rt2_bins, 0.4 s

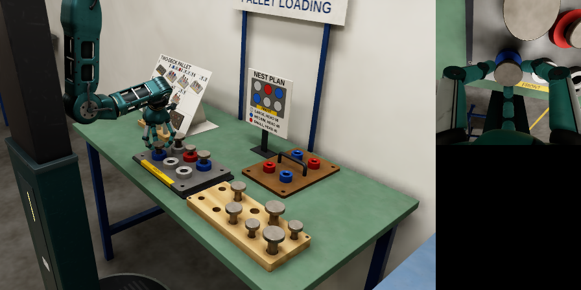R 301 66 901, 0 0 -100, -33 -94 0, 46, tips 0 -32 152, 27 16 152, -26 15 151. Base. Camera -387 -977 1511, 62 65 -45, 73 -68 1

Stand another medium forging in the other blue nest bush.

0 128 112 143 127 129 116 144 128 119 129 136 132 128 120 133 129 128 128 128
